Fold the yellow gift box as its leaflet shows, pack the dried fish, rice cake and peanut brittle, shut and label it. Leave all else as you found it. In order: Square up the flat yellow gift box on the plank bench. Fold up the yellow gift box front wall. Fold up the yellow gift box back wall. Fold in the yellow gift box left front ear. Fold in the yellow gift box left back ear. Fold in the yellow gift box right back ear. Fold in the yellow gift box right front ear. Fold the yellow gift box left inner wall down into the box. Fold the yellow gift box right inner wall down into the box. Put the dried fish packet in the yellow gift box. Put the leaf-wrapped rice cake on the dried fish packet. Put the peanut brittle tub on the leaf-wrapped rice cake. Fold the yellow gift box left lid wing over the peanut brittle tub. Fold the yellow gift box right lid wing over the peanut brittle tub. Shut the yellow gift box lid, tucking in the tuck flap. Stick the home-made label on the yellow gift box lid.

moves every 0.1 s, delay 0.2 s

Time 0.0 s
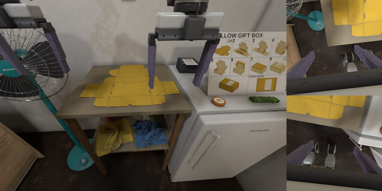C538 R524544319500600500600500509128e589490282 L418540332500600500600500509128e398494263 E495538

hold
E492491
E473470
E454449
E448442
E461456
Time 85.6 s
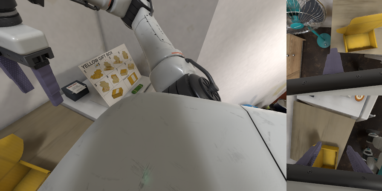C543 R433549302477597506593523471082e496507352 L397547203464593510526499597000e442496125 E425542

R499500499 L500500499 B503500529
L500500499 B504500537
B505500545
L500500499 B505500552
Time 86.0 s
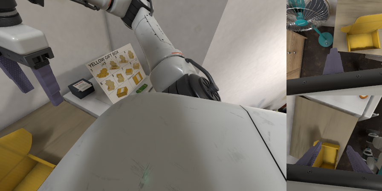C543 R433549302477597506593524471082e495507352 L397547203464593510526500597000e442496125 E425542

B506501558
R500500499 B507501564
B507500569
B508500573
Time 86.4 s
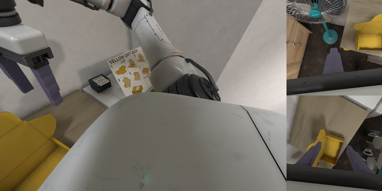C543 R433549302477597506593523471082e495507352 L397547202464593510526500596000e442496124 E425542

R500500500 B508501576
L500500499 B508501579
B508501581
L500500499499499500500 B509500582
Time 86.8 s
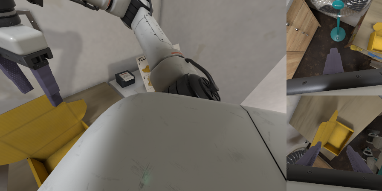C543 R433550301477597506593523471082e495507351 L397547202464593510526499596000e442496124 E425542

B509500582
L500500501 B508501581
B508501579
B508501576
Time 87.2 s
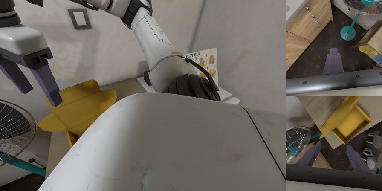C543 R433550301477597506593523471082e495507351 L397547202464593510525500597000e442496125 E425542

B508500572
B507500568
B506500563
B506501557
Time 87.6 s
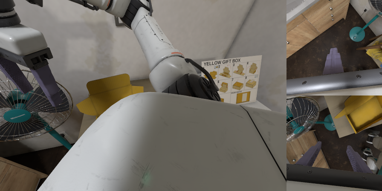C543 R433550301477597506593523471082e495507352 L397547202464593510525500597000e442496125 E425542

B506500550
B505500543
R501500501 L500500501 B503500535
B502500527
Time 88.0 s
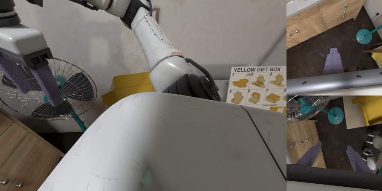C543 R433550302477597506593523471082e495507352 L397547202464593510525500597000e442496125 E425542

B502500519
R500500501 L500500501500501500500 B502500510
L499500502
hold
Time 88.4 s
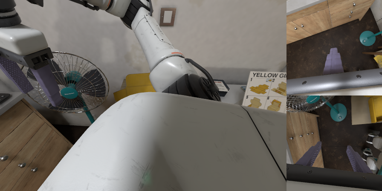C543 R433549302477597506593523471082e495507352 L397547202464593510525500597000e442496125 E425542

R501500501
hold
hold
hold
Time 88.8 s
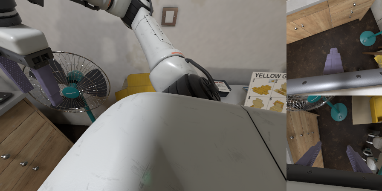C543 R433550302477597506593524471082e495507352 L397547203464593510526500596000e442496125 E425542

B496500501
B490500503
B482500506
B473500509
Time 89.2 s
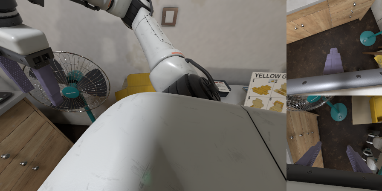C543 R433550302477597506593523471082e496507352 L397547203464593510526500596000e442496125 E425542

B466500512
B459499514
B453499516
B447499518
